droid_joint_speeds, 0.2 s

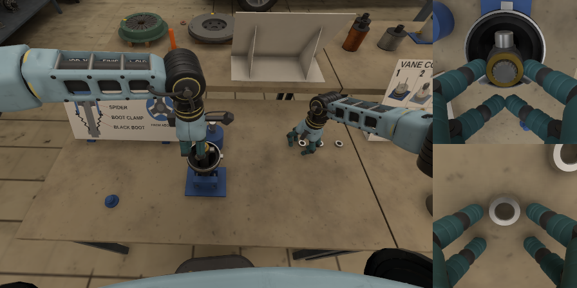R joints 70 47 -101 64 -91 60 -23, 523 -363 15, 0 0 -100, -76 -65 0, 38, tips 18 -27 132, 19 27 131, -19 27 131, -19 -27 131. L joints 99 23 -102 105 -84 79 -104, 408 25 226, 1 -1 -100, -100 9 -1, 30, tips 19 23 131, 19 -23 132, -19 -7 127, -19 8 128. Torso joints 754. Base. Head -4 56. Camera 121 -6 662, 56 -4 -83, -8 -100 0

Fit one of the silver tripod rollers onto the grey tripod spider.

[0.00, 0.00, 0.00, 0.00, 0.00, 0.00, 0.00, 0.66, 0.003, -0.001, -0.005, 0.000, 0.000, 0.000, 0.000, 0.000, -0.006, 0.000, 0.000, 0.000, 0.03, 0.04, 0.05, 0.02, 0.05, 0.01, -0.02, 0.87, 0.000, -0.013, -0.005, 0.000, 0.013, -0.006, 0.000, 0.011, -0.006, 0.000, -0.014, -0.005, 0.000, 0.000, 0.000, 0.00, 0.00, 0.00]
